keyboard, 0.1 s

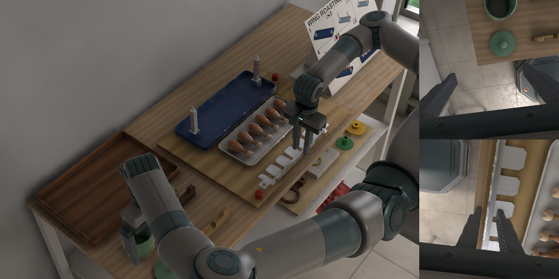R 256 1358 1262, 1 100 1, -75 0 66, 28. L -169 1173 788, 0 100 0, 66 0 75, 128. Base. Camera 1415, -2 72 69, 100 3 0

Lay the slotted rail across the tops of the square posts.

R> s1
